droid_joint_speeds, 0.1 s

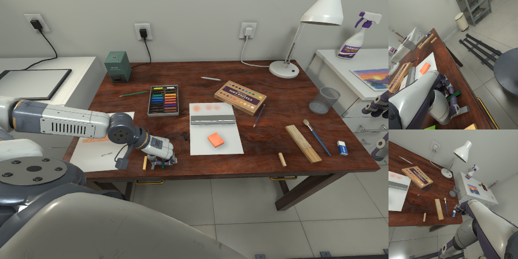R joints 111 53 -80 129 -99 94 -105, 449 -168 1080, 0 0 -100, 100 0 0, 96, tips 15 -12 123, 21 106 124, 4 106 125, -13 107 122, -28 104 102. L joints 47 89 -85 131 77 -29 -23, 321 274 752, -2 3 -100, -49 87 3, 0, tips 17 -34 106, 19 -56 108, 6 -43 74, -10 -40 66, -21 -39 60. Torso joints 619. Base. Camera 117 36 1324, 55 30 -78, 47 -88 0

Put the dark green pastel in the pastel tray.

[0.00, 0.01, 0.00, 0.01, 0.00, 0.00, 0.00, 0.00, 0.000, 0.000, 0.000, 0.000, 0.000, 0.000, 0.000, 0.000, 0.000, 0.000, 0.000, 0.000, 0.000, 0.000, 0.000, 0.12, 0.17, 0.16, 0.18, 0.25, -0.20, -0.05, 1.00, 0.000, 0.000, 0.000, -0.007, 0.011, -0.001, 0.000, 0.000, 0.000, 0.000, 0.000, 0.000, 0.000, 0.000, 0.000, 0.000, 0.000, 0.000, 0.00]
